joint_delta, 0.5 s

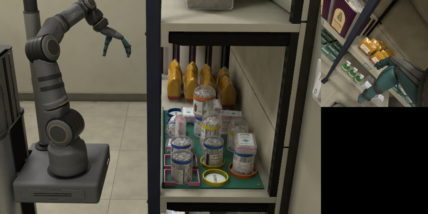R joints 13 -17 81 82 -18 87 68, 194 351 158, 0 0 -100, 100 0 0, 81, tips 13 -8 104, 18 86 105, 3 87 105. Torso joints 399. Base. Camera 399 -1247 631, -2 92 -40, 100 2 0

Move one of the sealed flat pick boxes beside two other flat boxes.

R305428095650567380321486t500508501i500496500m500492500 B500500500
